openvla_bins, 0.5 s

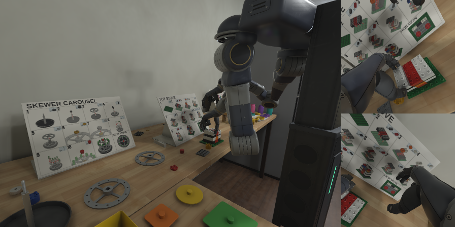R 260 -42 1054, -3 98 21, -79 -15 59, 71, tips 15 4 125, 24 89 125, 6 89 125, -10 40 66, -21 39 60. L 230 100 942, -1 98 21, 72 16 -68, 57, tips 14 -11 124, 24 -84 125, 6 -84 125, -10 -43 56, -22 -42 51. Base. Camera 373, 2 -98 -21

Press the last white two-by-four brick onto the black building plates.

128 128 128 128 128 128 186 128 128 128 128 128 128 128 128 128 128 128 128 128 128 128 129 131 130 128 128 128 113 128 128 128 128 128 128 128 128 128 128 128 128 128 128 128 128 128 128
